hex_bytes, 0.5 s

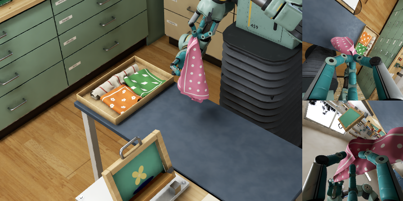R 76 1145 1437, -11 -11 -99, 98 12 -13, 36, tips 0 -26 147, 22 12 146, -22 13 146. L 114 930 1383, -39 92 3, -89 -37 -27, 0, tips 0 9 145, 6 -3 142, -5 -4 143. Base. Camera 1324, -3 66 75, 100 5 0

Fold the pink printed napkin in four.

8107ED8D17F67FD7AABE98008008008008008008008008008057FF800800800800FFF800800800800800800800800800800800800
